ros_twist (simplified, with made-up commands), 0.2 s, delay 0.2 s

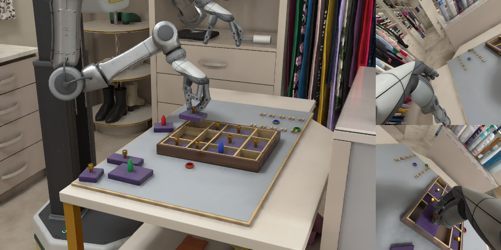R 439 -258 108, -9 -7 -99, 98 -19 -7, 10, tips 17 41 136, 26 64 134, 6 70 135, -11 43 71. L 476 106 242, 0 0 -100, -100 0 0, 104, tips 9 10 133, 25 -112 135, 6 -113 135, -11 -113 131. Base. Camera 702 -1606 563, -19 92 -35, 98 20 0

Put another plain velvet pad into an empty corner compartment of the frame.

right_twist: {linear: {x: 0.007, y: 0.008, z: -0.011}, angular: {x: 0.00, y: 0.00, z: 0.00}}
right_gripper: {position: 0.000}
right_thumb: {thumb_x: 0.000, thumb_y: 0.000, thumb_z: 0.000}
right_index: {index_x: 0.000, index_y: 0.000, index_z: 0.000}
right_middle: {middle_x: 0.000, middle_y: 0.000, middle_z: 0.000}
right_ring: {ring_x: 0.000, ring_y: 0.000, ring_z: 0.000}
left_twist: {linear: {x: -0.002, y: 0.000, z: 0.001}, angular: {x: 0.00, y: 0.00, z: 0.00}}
left_gripper: {position: 0.104}
left_thumb: {thumb_x: 0.000, thumb_y: 0.000, thumb_z: 0.000}
left_index: {index_x: 0.000, index_y: 0.000, index_z: 0.000}
left_middle: {middle_x: 0.000, middle_y: 0.000, middle_z: 0.000}
left_ring: {ring_x: 0.000, ring_y: 0.000, ring_z: 0.000}
cmd_vel: {linear: {x: 0.000, y: 0.000}, angular: {z: 0.00}}
